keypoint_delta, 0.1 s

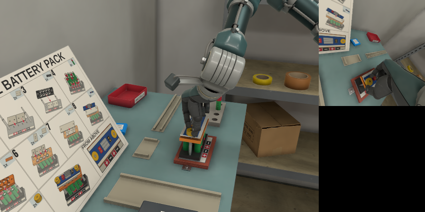R 83 413 720, 0 100 1, -29 -1 96, 13, tips 15 27 124, 15 65 126, 7 43 74, -10 40 66, -21 39 60. Base. Camera 517, 0 44 90, 100 0 0

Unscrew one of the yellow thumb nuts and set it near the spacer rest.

R500500500498500506501500493t500504500i500493500m500500500r500500500l501500499 B500500500
